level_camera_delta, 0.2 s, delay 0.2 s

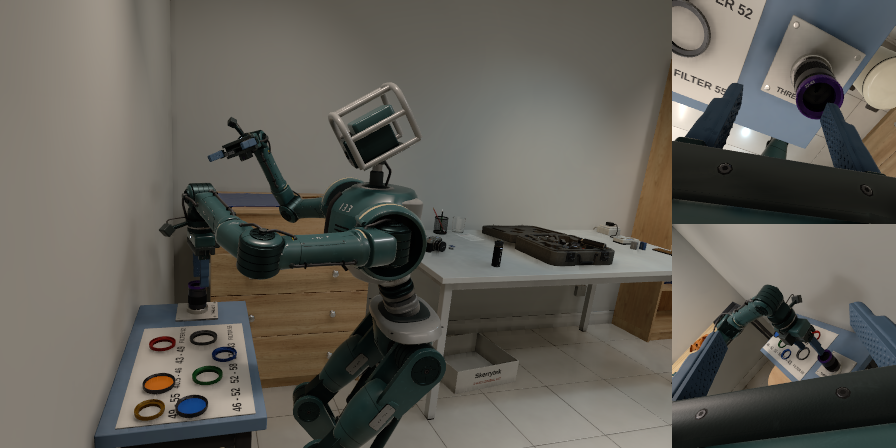R -320 123 1373, -25 14 -96, -88 39 28, 110. L -314 415 1074, 0 100 0, -46 0 89, 71. Base. Camera 524, 2 23 97, 100 -7 0

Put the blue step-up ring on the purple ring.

R500500499500500500500 L552500409500420500500 B500500500
